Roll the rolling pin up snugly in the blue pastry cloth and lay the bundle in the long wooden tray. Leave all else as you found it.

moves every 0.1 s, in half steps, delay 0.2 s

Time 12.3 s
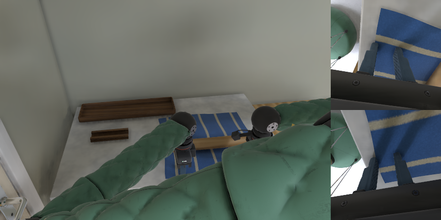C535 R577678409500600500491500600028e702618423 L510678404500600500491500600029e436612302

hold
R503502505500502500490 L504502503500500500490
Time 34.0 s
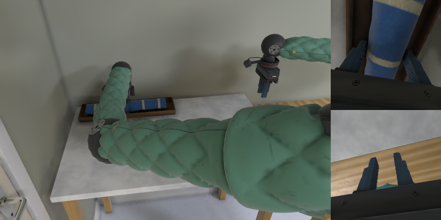C535 R601643479500600500491500600028e720587432 L450674504498598517490482598065e462606367

L506436487
L509418479
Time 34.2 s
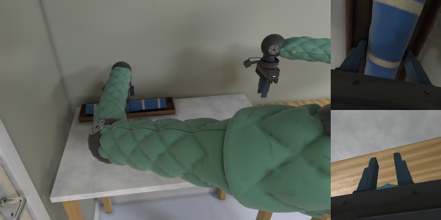C535 R601644479500600500491500600028e719587432 L450673504498598517490483598065e462606367

L523414469
L543420456
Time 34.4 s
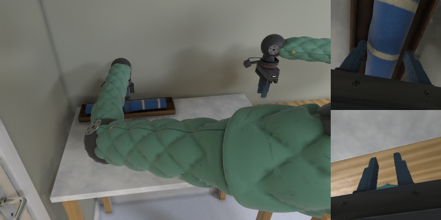C535 R601644479500600500491500600028e719587433 L450667503498598517489482598065e460604365

L563438447
L574452443
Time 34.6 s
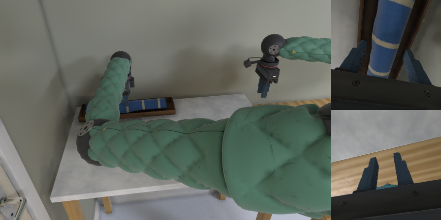C535 R601643479500600500491500600028e720587432 L452659500498598518489482598065e456603362

L576462443e489504480
L571466449
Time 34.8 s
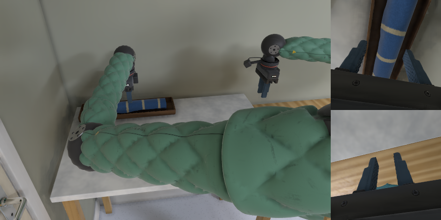C535 R601643479500600500491500600028e720587432 L458652495498598518489482598065e452603357

L562470453
L557474459
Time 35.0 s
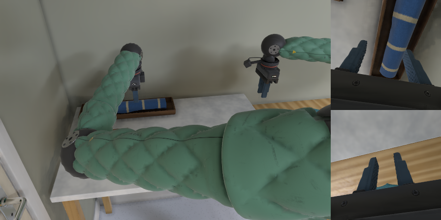C535 R601643479500600500491500600028e720587432 L466648489498598518490482598065e450603353

L541480470
L523490485
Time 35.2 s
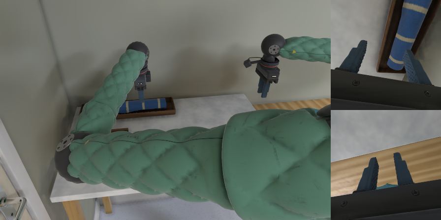C535 R601643479500600500491500600028e719587432 L472645484498598518490482598065e448603350

hold
hold
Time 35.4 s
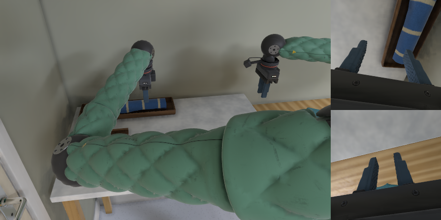C535 R601643479500600500491500600028e719587432 L476643481498598518489482598065e447603348

hold
L503496496
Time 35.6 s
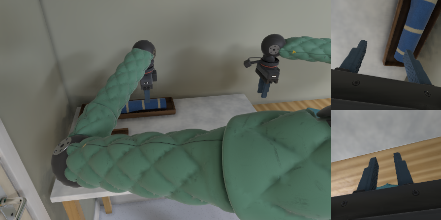C535 R601643479500600500491500600028e719587432 L477643481498598518489482598065e447604348

hold
hold
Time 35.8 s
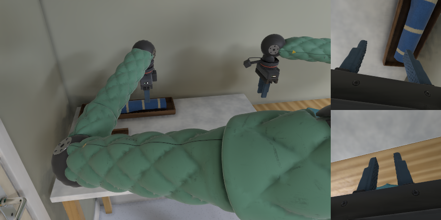C535 R601644479500600500491500600028e719587433 L477643481498598517489483598065e447604348

hold
hold
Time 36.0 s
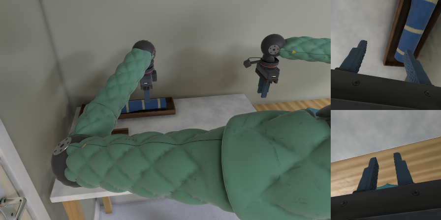C535 R601643479500600500491500600028e719587432 L477643481498598517489483598065e447604348

hold
hold
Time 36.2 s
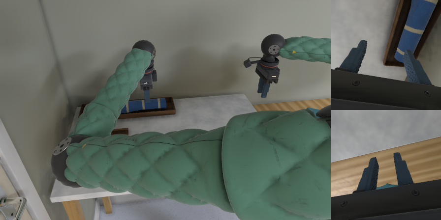C535 R601643479500600500491500600028e719587432 L477643481498598517489483598065e447604348

hold
hold
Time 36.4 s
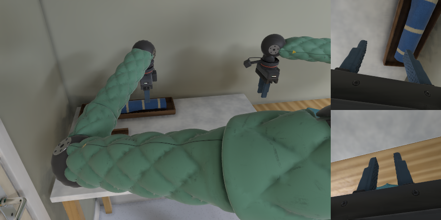C535 R601643479500600500491500600028e719587432 L477643481498598517489483598065e447604348

hold
hold
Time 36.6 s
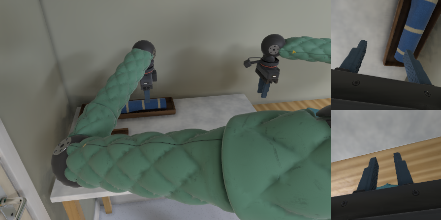C535 R601643479500600500491500600028e719587432 L477643481498598517490483598065e447604348

hold
hold
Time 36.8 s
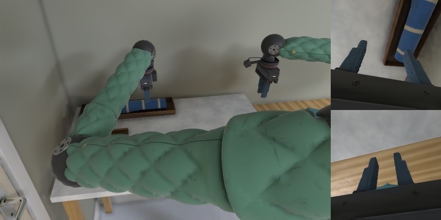C535 R601643479500600500491500600028e719587432 L477643481498598517490483598065e447604348

done
